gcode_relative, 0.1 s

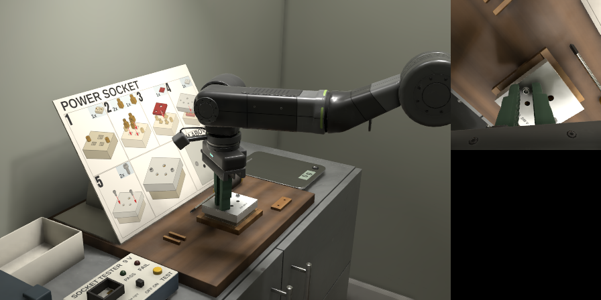R 658 309 78, 0 0 -100, 97 -26 0, 15. Camera -58 892 550, 72 -59 -36, -63 -78 1

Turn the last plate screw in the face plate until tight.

G91 G1 X0.0 Y0.0 Z0.0 A0.0 B0.0 C12.7 S14.8
